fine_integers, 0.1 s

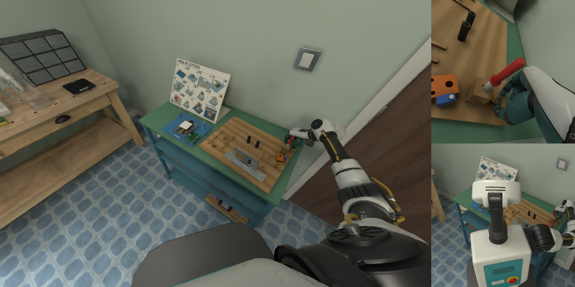R 481 -553 31, 6 2 -100, 95 32 6, 10, tips 15 29 124, 15 65 126, 6 43 74, -10 40 66, -21 39 60. Base. Head -15 48. Camera 81 -26 655, 62 -17 -76, -26 -97 0
48099,-55299,3106,18102,25264,836,1002,1479,2920,12393,1511,6501,12561,646,4342,7394,-981,4016,6611,-2141,3911,5978,0,0,0,-2604,8370

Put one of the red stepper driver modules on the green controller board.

48102,-55306,3107,18107,25266,828,322,1479,3320,12493,1511,5901,12561,640,4349,7352,-967,4020,6536,-2085,3901,5915,4,8,-4,-2601,8370
